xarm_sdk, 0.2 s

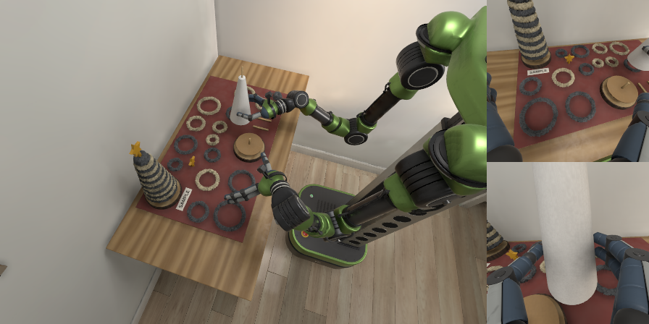R 654 -85 1008, 99 7 -14, 7 -100 0, 71, tips 0 -43 146, 12 43 147, -12 46 147. L 546 255 1059, 83 -25 -50, -30 -95 0, 126, tips 0 103 127, 12 -101 129, -12 -101 129. Base. Camera 461 610 1771, 12 -49 -86, -96 -29 3
right.set_servo_cartesian([653.7, -84.8, 1008.0, 178.1, -81.8, 5.9])
right.set_gripper_position(477)
right.move_thumb(0.0, -43.3, 145.6)
right.move_index(11.5, 42.9, 146.8)
right.move_middle(-11.5, 46.1, 146.8)
left.set_servo_cartesian([545.8, 255.2, 1058.8, -179.5, -59.9, -17.7])
left.set_gripper_position(850)
left.move_thumb(0.0, 103.1, 127.0)
left.move_index(11.5, -101.1, 129.4)
left.move_middle(-11.5, -101.1, 129.4)
base.move(0.0, 0.0, 0.0)

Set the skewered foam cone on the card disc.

right.set_servo_cartesian([605.5, -24.8, 1011.4, 178.3, -81.8, 6.7])
right.set_gripper_position(453)
right.move_thumb(0.0, -41.8, 145.6)
right.move_index(11.5, 42.1, 146.8)
right.move_middle(-11.5, 45.1, 146.8)
left.set_servo_cartesian([545.8, 254.9, 1058.8, -179.4, -59.9, -17.8])
left.move_thumb(0.0, 103.3, 126.8)
left.move_index(11.5, -102.1, 128.6)
left.move_middle(-11.5, -102.1, 128.6)
base.move(0.0, -0.2, 0.0)
